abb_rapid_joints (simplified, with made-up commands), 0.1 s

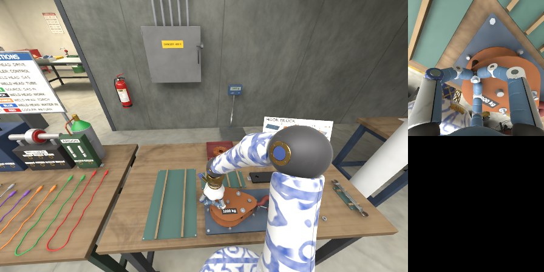R joints 14 24 35 127 -23 35 117, 404 105 67, 1 0 -100, 20 -98 0, 15, tips 0 -15 133, 14 3 133, -13 12 133. Torso joints 577. Base. Camera 28 151 744, 80 0 -60, -1 -100 0
MoveAbsJ [13.6,23.6,34.8,126.9,-23.3,35.0,116.5], v10, fine, tool0;
g_MoveTo 15.0;
Set_thumb [0.0,-14.9,132.9];
Set_index [13.7,3.4,133.1];
Set_middle [-13.0,11.6,133.4];
Set_torso [576.9];
Set_base [0.0,0.0,0.0];

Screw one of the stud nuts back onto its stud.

MoveAbsJ [14.4,22.3,35.9,126.8,-22.0,36.2,115.5], v60, fine, tool0;
g_MoveTo 18.6;
Set_thumb [0.0,-16.7,132.9];
Set_index [15.8,4.4,133.1];
Set_middle [-15.0,12.6,133.4];
